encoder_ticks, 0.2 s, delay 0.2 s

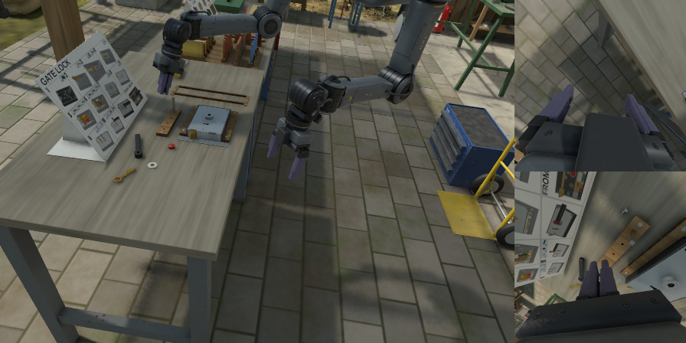R joints 16 6 13 77 -43 -71 -63, 579 -291 131, 35 12 -93, -93 -3 -35, 8. L joints -5 0 1 106 2 -91 -3, 441 253 143, 17 0 -98, 0 -100 0, 94. Torso joints 665. Base. Camera 970 837 761, -46 -61 -64, -84 54 10
2230,2113,2191,2929,1557,1245,1336,8,1996,2044,2059,3255,2071,1007,2014,94,665,0,0,2048

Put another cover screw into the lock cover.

2056,2201,2126,3092,1563,1489,1139,0,1996,2045,2058,3258,2071,1005,2014,94,664,0,0,2048
